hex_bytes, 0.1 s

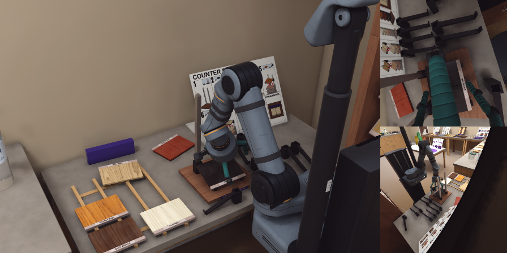R 141 966 1274, 24 84 49, 84 8 -53, 127. Base. Camera 1037, 0 53 85, 100 0 0

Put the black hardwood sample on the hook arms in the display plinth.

8068037F1800800800000800800800
